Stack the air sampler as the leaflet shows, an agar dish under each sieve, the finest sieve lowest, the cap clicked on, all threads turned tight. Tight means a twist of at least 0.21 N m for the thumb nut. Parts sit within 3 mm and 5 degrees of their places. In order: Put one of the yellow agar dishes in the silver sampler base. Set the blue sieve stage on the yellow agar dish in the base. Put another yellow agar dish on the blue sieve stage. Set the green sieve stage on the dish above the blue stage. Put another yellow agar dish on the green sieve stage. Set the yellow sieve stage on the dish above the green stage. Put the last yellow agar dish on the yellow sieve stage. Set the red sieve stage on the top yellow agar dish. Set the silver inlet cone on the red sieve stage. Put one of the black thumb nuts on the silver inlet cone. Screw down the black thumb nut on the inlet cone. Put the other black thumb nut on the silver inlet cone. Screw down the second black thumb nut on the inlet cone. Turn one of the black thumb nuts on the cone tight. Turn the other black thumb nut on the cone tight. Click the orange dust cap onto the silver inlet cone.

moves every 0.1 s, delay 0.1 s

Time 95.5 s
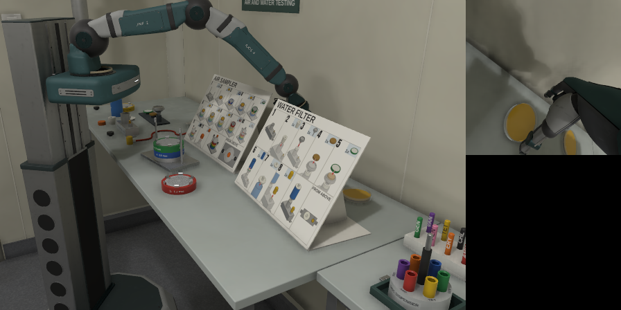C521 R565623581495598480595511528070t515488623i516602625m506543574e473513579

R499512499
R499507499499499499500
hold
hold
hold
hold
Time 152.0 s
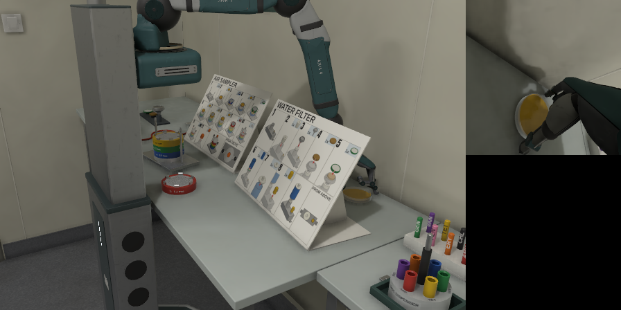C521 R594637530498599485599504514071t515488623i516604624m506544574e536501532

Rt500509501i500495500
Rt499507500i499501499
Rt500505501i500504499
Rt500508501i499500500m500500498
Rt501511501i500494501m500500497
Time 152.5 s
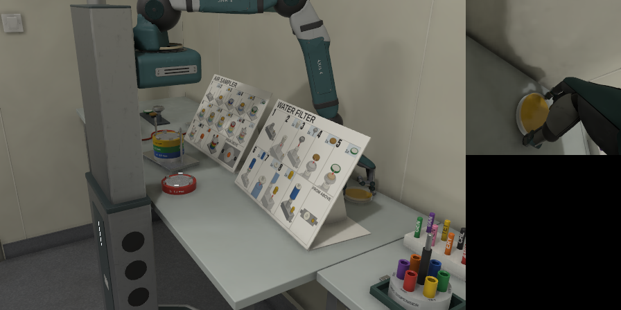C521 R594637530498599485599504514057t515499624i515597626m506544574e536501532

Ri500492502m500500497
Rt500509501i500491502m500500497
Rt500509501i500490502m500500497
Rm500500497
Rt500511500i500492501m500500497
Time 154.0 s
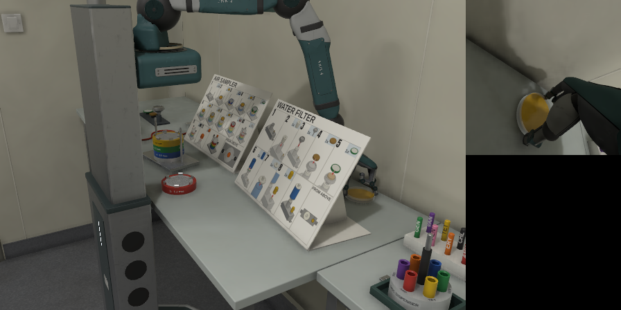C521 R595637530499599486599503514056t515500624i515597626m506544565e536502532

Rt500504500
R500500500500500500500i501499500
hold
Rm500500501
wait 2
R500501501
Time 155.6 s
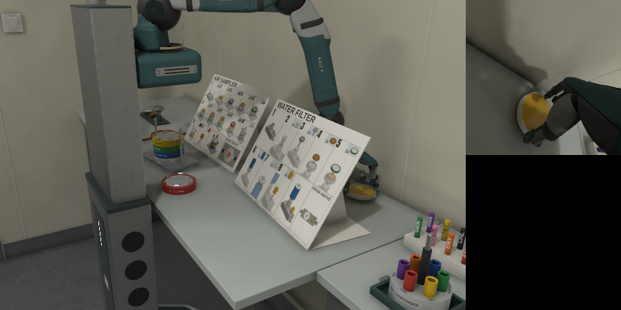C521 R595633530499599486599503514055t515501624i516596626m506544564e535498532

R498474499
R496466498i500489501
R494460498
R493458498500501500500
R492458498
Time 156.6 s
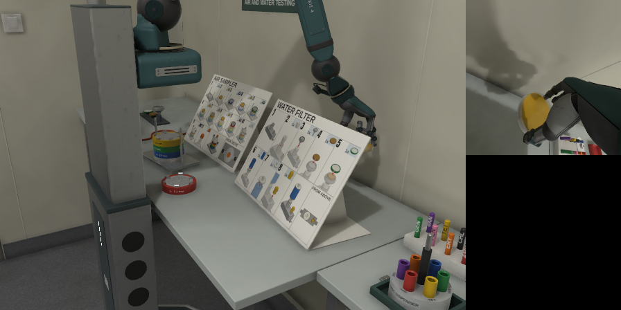C521 R588593528500599485599502513055t515501624i515596626m506545563e521461532

R493458498
R493458498
R493459498500501501500
R493460498
R494465498
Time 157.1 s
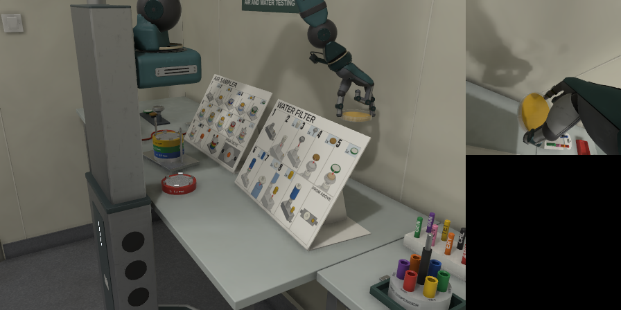C521 R584571527500599486599502511055t515501624i515596626m506545563e507444532

R495472498500500500500
R497484499
hold
hold
hold
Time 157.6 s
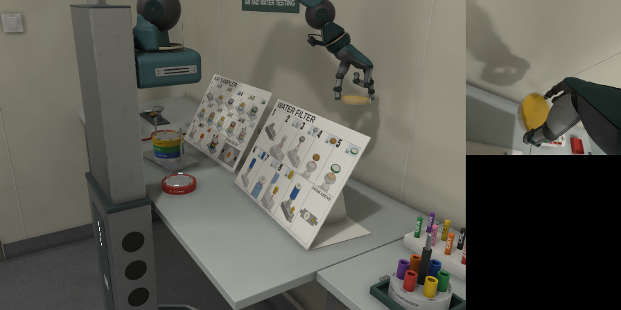C521 R582563527500599485599502511055t515501624i515596626m506545563e501440532

hold
R500499500
hold
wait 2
Rt499510501 B498500502
B491500507
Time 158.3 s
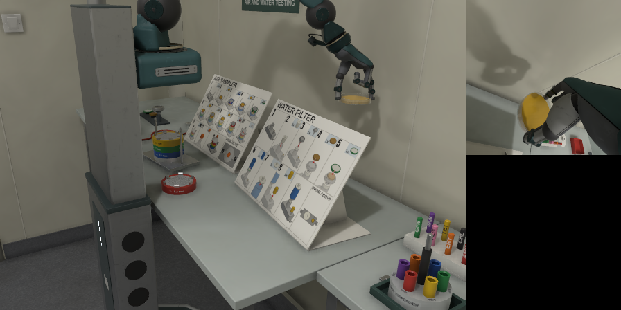C521 R582563527499599485599502511055t515501624i515596626m506545563e501440532

B482500515
B472499524
B463499532
R498499500 B454498537
B447498542
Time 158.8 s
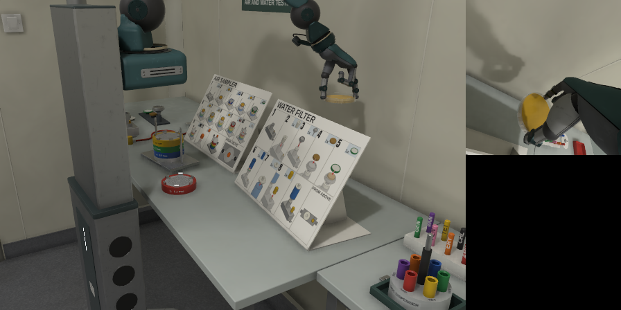C521 R568563532501599485598502520055t514500625i515595626m506545563e487440529

B441497548
B436497552
B432497555
R500500500 B430497556
R500500500 B429496558
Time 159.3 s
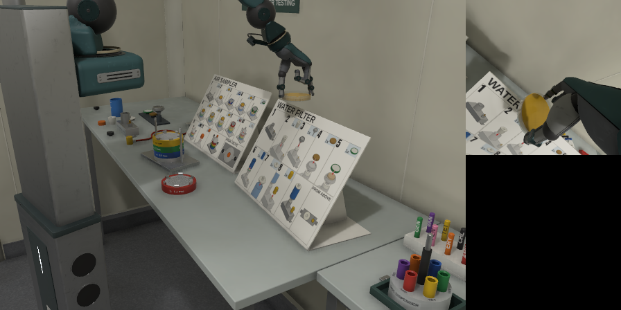C521 R537563537504599486592502539055t514500625i515595626m506545563e458440519

Rt501510501 B430496557
B433496554
B436497551
B440497547
B447498543
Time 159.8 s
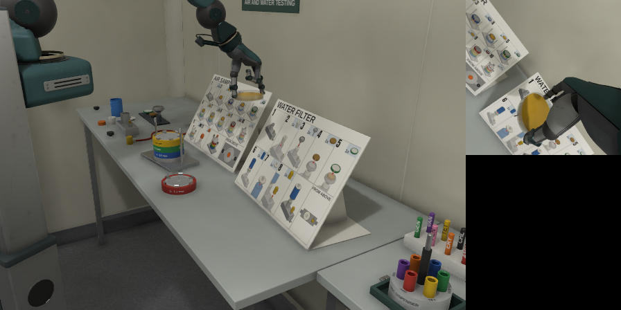C521 R505563537506599487583502556055t515500625i515595626m506545563e431440503

B454498537
B462498530
B471499523
B481499514
R502501500 B490499507
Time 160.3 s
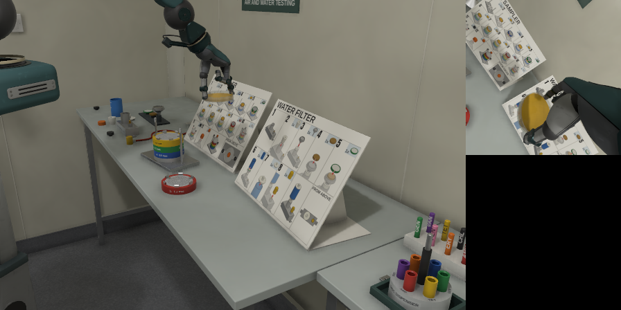C521 R488563533508599488576502565055t515500625i515595626m506545563e418440493

hold
hold
hold
hold
hold
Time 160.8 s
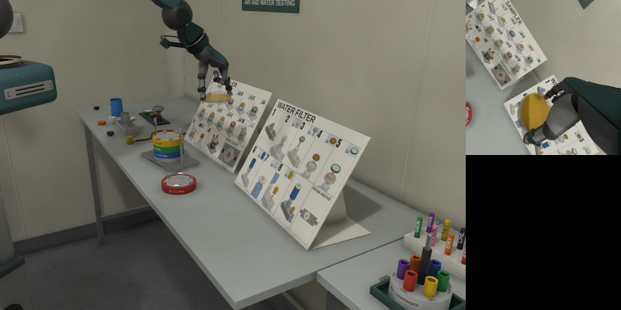C521 R488563533508599488576502565055t515500625i515595626m506545563e418440492

hold
R492506514500496500500
R482513528500493500500
R476517538500491500500
R473519542500490500500
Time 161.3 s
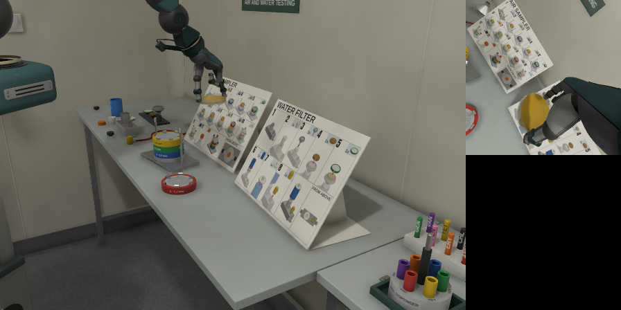C521 R482568543509599488570502571055t515500625i515595626m506545563e418442497

R472519543500489500500
R471519544500489500500
R471519544500489500500
R471519544501490500500
R471518545501490500500
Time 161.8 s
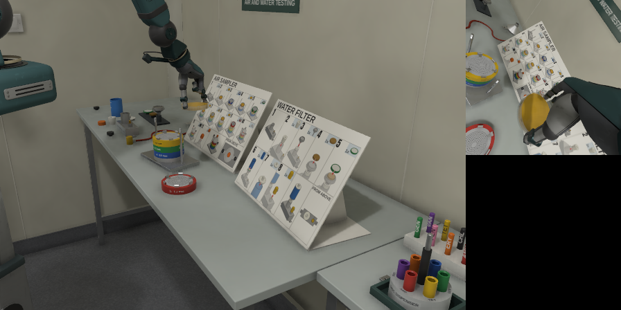C521 R467578565511599490555503584055t515500625i515595626m506545563e417450511

R472517546501490500500
R473517546500490500500
R474518546500491500500
R475518543501492500500
R477518539501493500500
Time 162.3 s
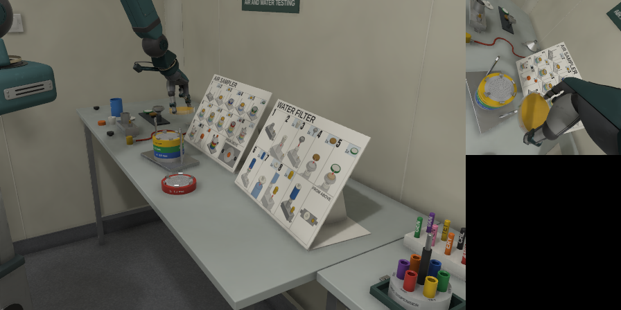C521 R454588589512599492539503592055t515500625i515595626m506545563e413460525

R480518531501494500500
R484518523500495500500
R489516515500497500500
R494514509501498500500
R496510505
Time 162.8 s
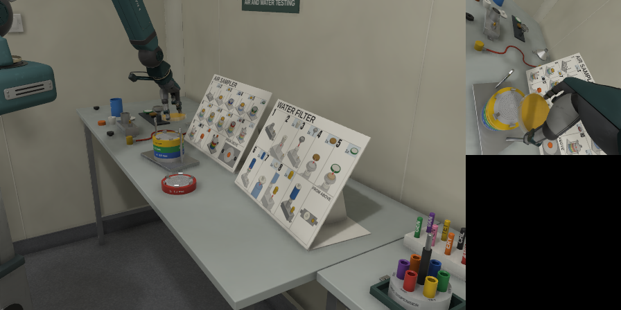C521 R448597600513599493532503595055t515500625i515595626m506545563e411470533

R498506502
R499503501
hold
hold
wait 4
R492507504500498500500
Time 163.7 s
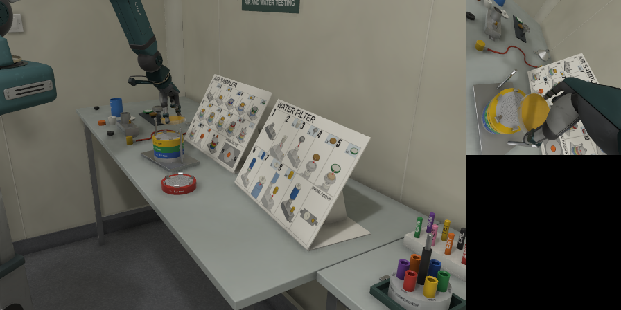C521 R447599600513599493532502595055t515500625i515595626m506545563e411471534

R484515509500496500500
R484521509
R489521507500498500500
R494519503
R498515501
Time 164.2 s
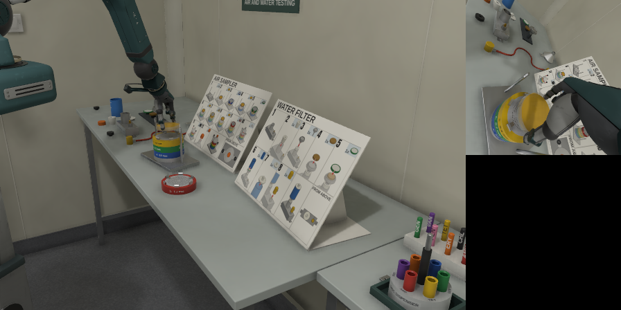C521 R441608604513599494527503596055t515500625i515595626m506545563e410479539

R499513500t502510500
R500511500
R500506500
Rt500508500i500492501
Rt500503501i500497501
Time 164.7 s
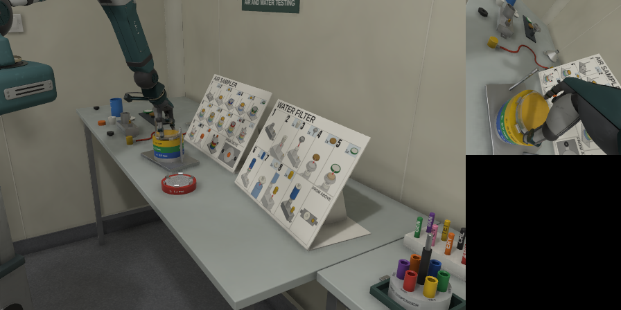C521 R441613604513599494527502596055t516500624i515595626m506545563e410483540

Rt500499500i500501500
Rt500497500i500503500
Rt499495500i500504499
Rt499488498i500507498m500499505
Rt499491498m500500506
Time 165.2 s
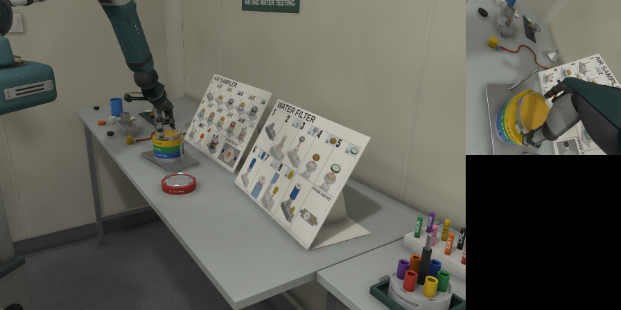C521 R441613604513599494527502596062t515495624i515600626m506545563e410483540

Rt500494499i500504499m500500506
Rm500500505
Ri500501500m500499505
hold
hold
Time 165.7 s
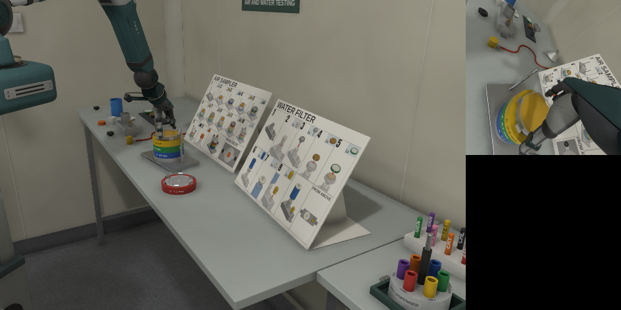C521 R441613604513599494527502596072t515487623i515605624m506544573e410483540

Rm500500501
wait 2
R500482500
R501464498
R504453492501502500500
R509454483501506501500
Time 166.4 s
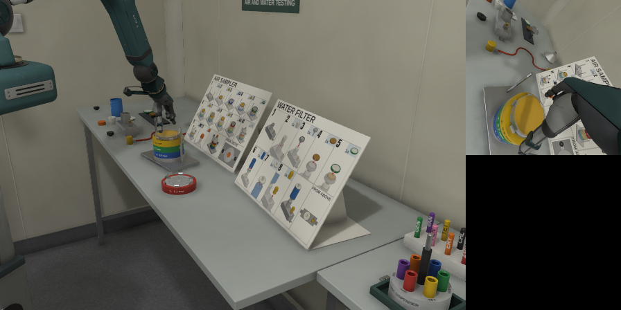C521 R441603603513599494528502596072t515487623i515604624m506544574e409472536

R516469470502509502500
R521488458502511502500
R522505452502512502500
R521517452502513502500
R518525452501513502500
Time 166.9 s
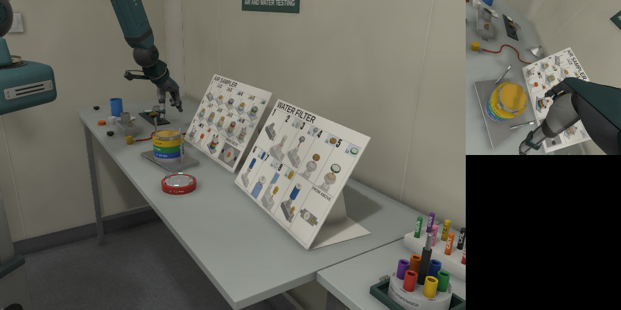C521 R450594584509599496545499589072t515487623i515604624m506544574e415463526

R516529453501512502500
R513531454502512501500
R511534455502512501500
R509535456502512501500
R507535458502511501500
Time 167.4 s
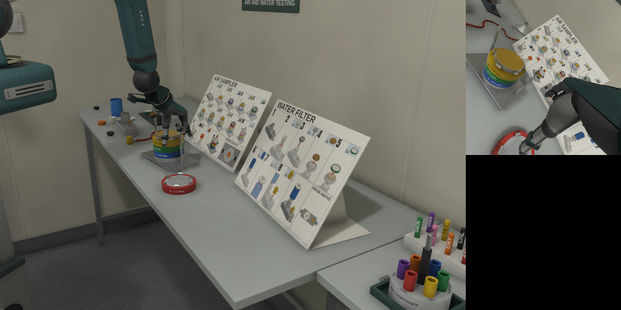C521 R456611561505600499564498577072t515487623i515604624m506544574e427474524

R505533461502510501500
R504530466502509501500
R502525472502508501500
R501520479501506500500
R501511488
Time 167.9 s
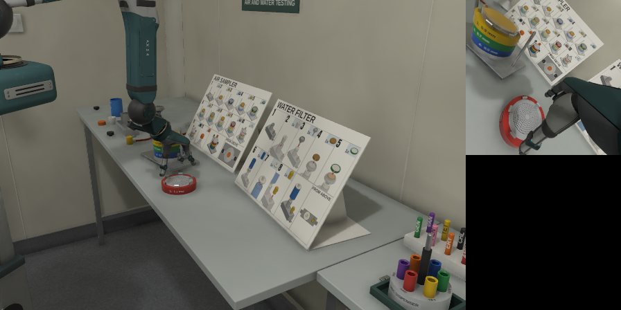C521 R457626543503600502576497565072t515487623i515604624m506544574e437487520

R501504495500501500500
hold
hold
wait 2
R500499500
hold
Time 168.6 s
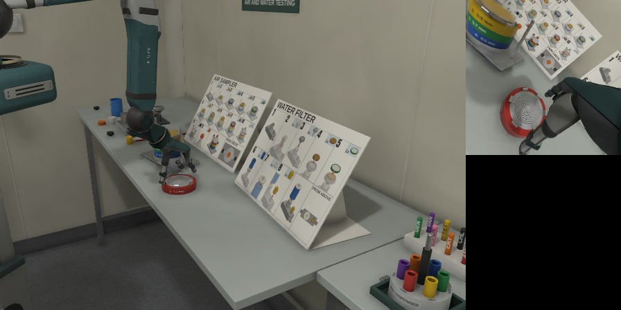C521 R458628541503600502577496564072t515487623i515604624m506544574e438488520

hold
hold
Ri500503499m500500501
Rt500494498i502510496m499503511
Rt500485492i504518490m498527534
Rt501480487i505521486m498564538
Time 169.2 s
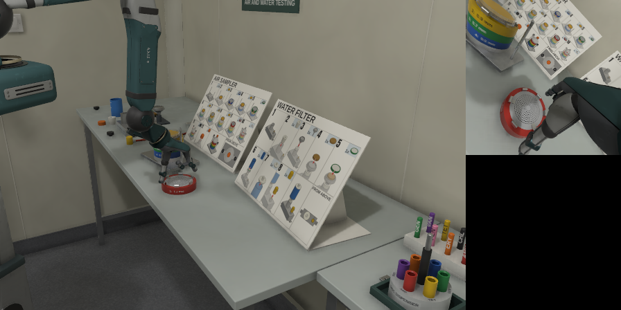C521 R458628541503600502577496564085t515481620i517613621m505549590e437488520

Rt500483487i504516488m499578520
Rt500490491i503511490m500555501
Rt499496495i501504494m500526493
Rt497499498m500511495
Rt499499499i500500499m500506497
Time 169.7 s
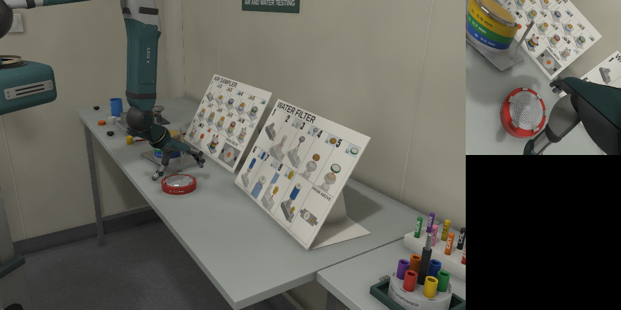C521 R458628541503600502577496564096t514464607i521629607m504628610e437488520

R497502504500499500500t501501501i500499501m500500501
R492507512500496500500t502506505i500495504m500495503
R490513514500495500500t501504504i500495504m500495504
R493518509t500504504i500496504
R498518503t500501500i500501500m500499500
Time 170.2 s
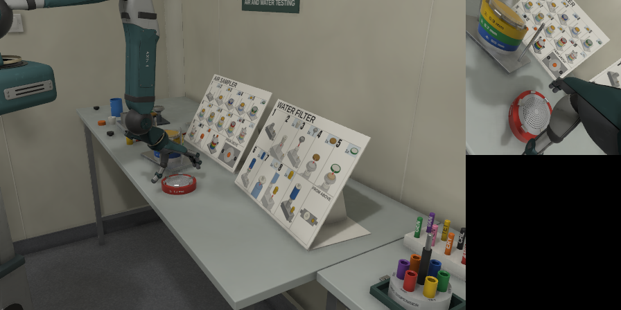C521 R455633546503600502574496568096t515469611i521625611m504625613e436493523

R500516500t500508504i500495502m500496501
R500511500t500501500i500499500m500499500
Rt500504503i500495503m500498502
Rt500509505i500492504m500496502
Rt500512506i500491505m500495502
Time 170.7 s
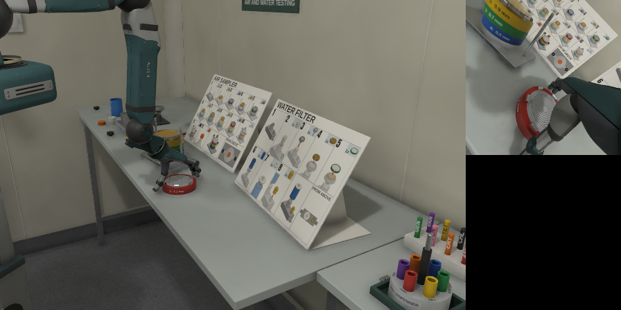C521 R455638546503600502574496568096t515475615i521619614m504622614e436498524

Rt500498499i500501501m500498503
Rt500494498i500508497m500499503
Rm500499503
Rt500498499m500496503
Rt500501501m500495504
